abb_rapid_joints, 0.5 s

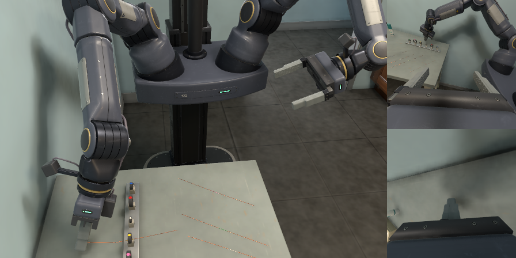R joints 10 57 1 61 127 -46 118, 687 -380 881, 32 -34 -88, -92 8 -37, 0. L joints 11 31 -7 98 50 80 55, 452 133 1039, -4 -94 -34, -99 0 14, 110. Torso joints 522. Camera 1116 -245 1494, -76 16 -63, 20 98 1
T_ROB_R: MoveAbsJ [10.3,56.8,1.2,60.7,126.6,-45.5,118.4], vmax, fine, tool0;
T_ROB_R: g_MoveTo 0.0;
T_ROB_L: MoveAbsJ [11.4,31.5,-6.7,98.4,50.3,79.9,55.4], vmax, fine, tool0;
T_ROB_L: g_MoveTo 110.0;
Set_torso [521.6];

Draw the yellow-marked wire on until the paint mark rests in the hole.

T_ROB_R: MoveAbsJ [10.3,56.8,1.3,60.6,126.7,-45.7,118.2], vmax, fine, tool0;
T_ROB_R: g_MoveTo 38.0;
